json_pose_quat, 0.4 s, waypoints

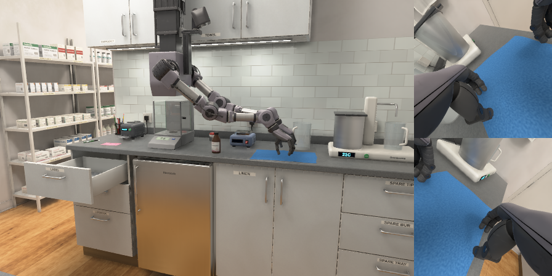R 702 -117 944, 1 -2 -100, 100 0 1, 40, tips 15 19 124, 23 75 125, 5 74 126, -13 75 122, -34 75 109. L 712 83 943, 1 3 -100, -99 11 0, 40, tips 15 -19 124, 23 -74 125, 5 -74 126, -13 -75 122, -34 -75 109. Base. Camera 710 -1812 1328, -25 95 -18, 97 26 -1
{"right": {"position": [0.702, -0.117, 0.944], "rotation": [0.010, 0.707, 0.707, -0.004], "gripper": 0.040, "thumb": [0.015, 0.019, 0.124], "index": [0.023, 0.075, 0.125], "middle": [0.005, 0.074, 0.126], "ring": [-0.013, 0.075, 0.122], "little": [-0.034, 0.075, 0.109]}, "left": {"position": [0.712, 0.083, 0.943], "rotation": [0.012, -0.669, 0.744, 0.007], "gripper": 0.040, "thumb": [0.015, -0.019, 0.124], "index": [0.023, -0.074, 0.125], "middle": [0.005, -0.074, 0.126], "ring": [-0.013, -0.075, 0.122], "little": [-0.034, -0.075, 0.109]}, "base": [0.000, 0.000, 0.000]}

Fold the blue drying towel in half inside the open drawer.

{"right": {"position": [0.703, -0.120, 0.914], "rotation": [0.013, 0.707, 0.707, -0.007], "index": [0.023, 0.074, 0.126], "middle": [0.005, 0.075, 0.126], "ring": [-0.014, 0.075, 0.122]}, "left": {"position": [0.712, 0.078, 0.913], "thumb": [0.015, -0.019, 0.125], "middle": [0.005, -0.074, 0.125], "ring": [-0.014, -0.075, 0.122]}}
